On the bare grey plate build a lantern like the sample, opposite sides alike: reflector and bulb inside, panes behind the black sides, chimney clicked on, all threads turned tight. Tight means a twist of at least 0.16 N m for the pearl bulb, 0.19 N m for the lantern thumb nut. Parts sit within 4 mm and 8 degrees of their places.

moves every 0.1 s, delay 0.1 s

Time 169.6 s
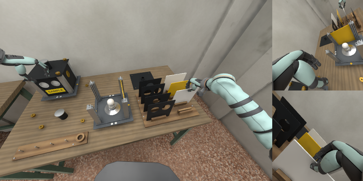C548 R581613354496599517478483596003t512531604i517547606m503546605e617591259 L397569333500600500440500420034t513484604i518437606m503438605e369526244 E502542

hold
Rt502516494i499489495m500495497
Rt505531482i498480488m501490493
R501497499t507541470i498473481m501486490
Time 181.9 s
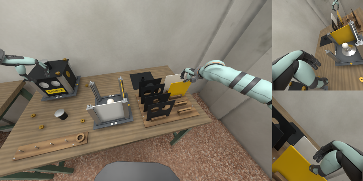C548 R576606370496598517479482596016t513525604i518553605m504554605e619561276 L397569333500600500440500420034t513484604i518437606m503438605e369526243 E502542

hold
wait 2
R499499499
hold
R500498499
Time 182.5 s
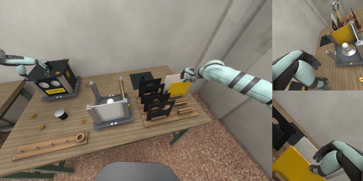C548 R576606370496598517479482596016t513525604i518553605m504554605e619561276 L397569333500600500440500420034t513484604i518437606m503438605e369526243 E502542

hold
hold
R502505501
R503512502500499500500
R503513501
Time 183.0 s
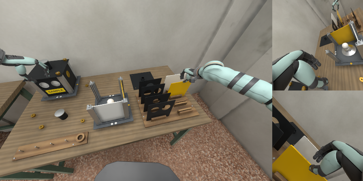C548 R576608371496598517479482596016t513525604i518553605m504554605e619561276 L397569333500600500440500420034t513484604i518437606m503438605e369526243 E502542

R502511500t500502500i500498500m500498500
R500506499t500504500i500496500m500496500
R500502499m500496500
Rt500504500i500496500m500495500
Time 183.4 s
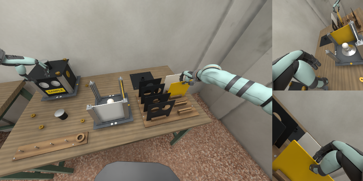C548 R577612371496598517478483596013t513526604i518552605m504553605e618564276 L397569333500600500440500420034t513484604i518437606m503438605e369526243 E502542

Rt500503500i500496500m500495500
Rt500503500i500496500m500495500
Rt500503500i500495500m500495500
Rt500503500i500495500m500495500
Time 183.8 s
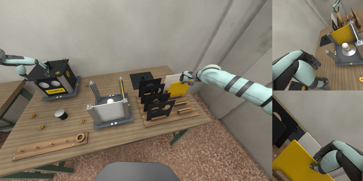C548 R577613372496598517478483596003t513531604i518546605m504546605e618564276 L397569333500600500440500420034t513484604i518437606m503438605e369526243 E502542

hold
Rt502516494i499490495m500496497
R501497499t504531482i498481488m500491493
R501488499t507541470i498474481m501487490
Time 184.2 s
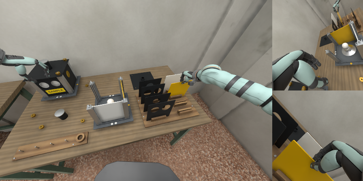C548 R577613372496598517478483596000t513532604i517543605m504544605e618564277 L397569333500600500440500420034t513484604i518437606m503438605e369526243 E502542

R500476499t507539472i498474482
R499463498i498473482m502485491
R500454498t507537473
R500450499
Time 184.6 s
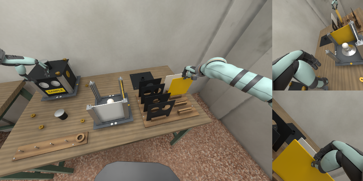C548 R577601371496598517478482596000t513535603i517543605m503544604e619560276 L397569332500600500440500420034t513484604i518437606m503438605e369526243 E502542

R500450499
R500451499
R501451499
R501453499
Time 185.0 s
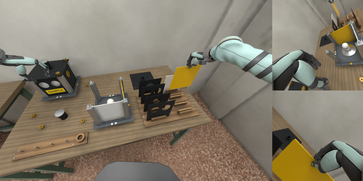C548 R577580371496598517478482596000t513535603i517544605m504544605e619550277 L397569333500600500440500420034t513484604i518437606m503438605e369526243 E502542

R500457499
R500467499
R500478499
R500488499
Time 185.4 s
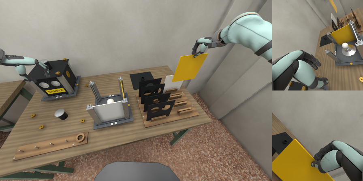C548 R577564372496598517478483596000t513535603i517544605m504544605e618543278 L397569333500600500440500420034t513484604i518437606m503438605e369526243 E502542

hold
hold
hold
hold
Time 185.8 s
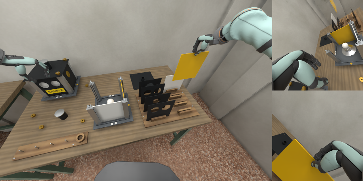C548 R577563372496598517478483596000t513535603i517544605m504544605e617542278 L397569333500600500440500420034t513484604i518437606m503438605e369526243 E502542

R501490498
R501482498
R500480499
R500484499
